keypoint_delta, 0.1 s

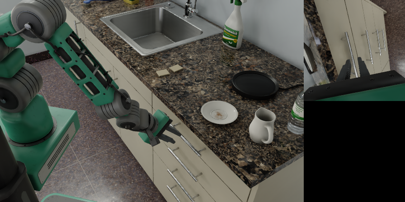R 73 785 772, 59 73 35, -63 68 -38, 24. Camera 857, -1 62 78, 100 1 0

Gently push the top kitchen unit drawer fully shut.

R470489482526473514476527484
